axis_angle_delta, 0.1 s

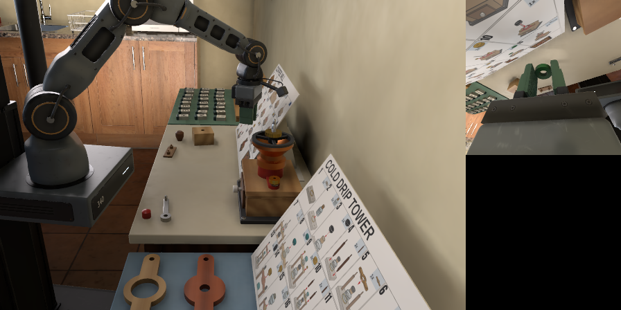R 511 255 175, 1 1 -100, -20 -98 -1, 27. Base. Camera 574 -840 547, -9 91 -41, 99 11 3

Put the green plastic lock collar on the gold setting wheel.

position: 2.5 -5.3 3.6; rotation: -1.00 -0.02 0.06 0.3; gripper: 0.0
base: 0.0 0.0 0.0
